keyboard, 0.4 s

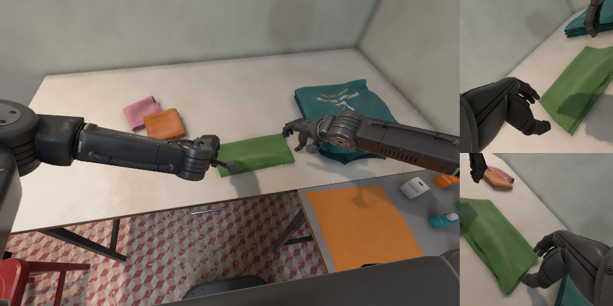R 196 527 420, -10 99 8, -47 -12 88, 45, tips 13 10 104, 17 68 105, 4 68 105, -11 68 102, -23 69 92. L -43 524 364, 10 98 15, -5 15 -99, 44, tips 13 -11 104, 17 -68 106, 3 -67 105, -10 -67 102, -23 -69 92. Base. Head -9 54. Camera 1397, 0 81 58, 100 0 0

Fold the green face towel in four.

R> r8 w5 k1 q7 l2 L> a25 r15 s8
